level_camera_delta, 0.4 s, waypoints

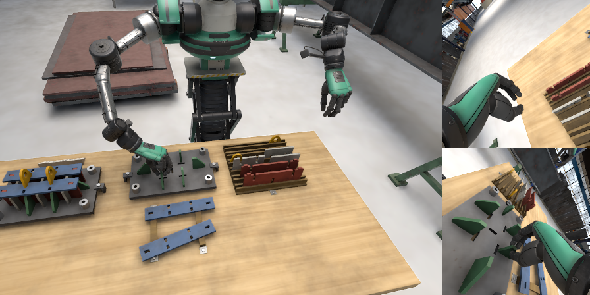R -186 722 637, 14 97 -21, 98 -11 16, 9, tips 14 35 124, 24 58 125, 6 59 126, -10 43 56, -22 42 51. L 382 509 748, 1 100 0, -20 0 98, 15, tips 15 -32 124, 23 -62 125, 6 -62 125, -10 -40 66, -22 -39 60. Base. Camera 794, 3 68 73, 100 -4 0

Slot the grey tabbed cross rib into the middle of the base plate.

R500495500500500500507t500497500i500504500m500503500r500497508l501498507 L500500500500500500501t500499500i500501500l500500500
